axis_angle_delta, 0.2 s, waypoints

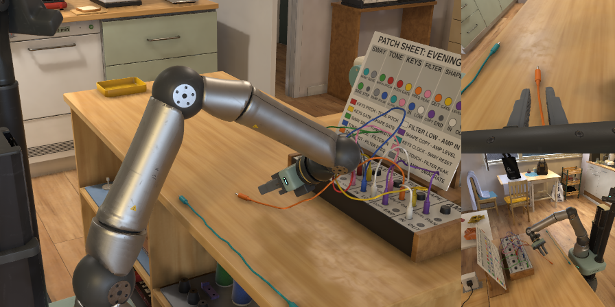R 466 96 55, -29 77 -57, 94 35 -1, 21. Base. Camera -234 -982 677, 45 80 -39, 87 -49 0

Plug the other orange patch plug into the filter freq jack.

position: -0.8 2.7 -0.9; rotation: -0.46 -0.68 0.57 0.1
base: 0.0 0.0 0.0
